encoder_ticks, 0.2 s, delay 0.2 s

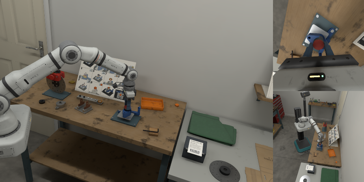R joints -10 53 67 0 60 10, 733 119 98, 0 0 -100, 0 100 0, 39. Torso joints 541. Base. Camera 379 -1023 852, 29 83 -47, 95 -28 10
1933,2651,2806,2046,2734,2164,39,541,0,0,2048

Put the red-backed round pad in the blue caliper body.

1932,2660,2808,2046,2723,2165,0,541,0,0,2048
